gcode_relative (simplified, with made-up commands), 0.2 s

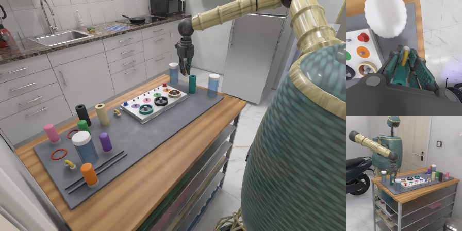R 701 -470 111, 1 0 -100, -57 -82 -1, 17. Base. Camera 168 403 546, 47 -65 -60, -82 -57 -2

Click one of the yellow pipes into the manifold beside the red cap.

G91 G1 X5.6 Y11.7 Z38.0 A0.1 B-0.3 C-4.4 S0.0
